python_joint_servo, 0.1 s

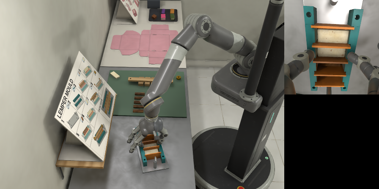R joints -60 48 29 88 -44 58 28, 179 612 70, 1 2 -100, 57 82 3, 69, tips 0 -48 176, 30 100 174, 0 44 178, -30 100 174. Torso joints 710. Base. Camera -472 1307 1269, 52 -52 -68, -72 -70 -2
arm.servo_j([-1.040, 0.843, 0.502, 1.534, -0.772, 1.015, 0.480])
arm.gripper.move(0.069)
arm.move_thumb(0.000, -0.048, 0.176)
arm.move_index(0.030, 0.100, 0.174)
arm.move_middle(0.000, 0.044, 0.178)
arm.move_ring(-0.030, 0.100, 0.174)
torso.move(0.710)
base.move(0.000, 0.000, 0.000)

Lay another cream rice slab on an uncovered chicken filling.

arm.gripper.move(0.077)
arm.move_thumb(0.000, -0.051, 0.176)
arm.move_index(0.030, 0.119, 0.161)
arm.move_middle(0.000, 0.049, 0.178)
arm.move_ring(-0.030, 0.117, 0.163)
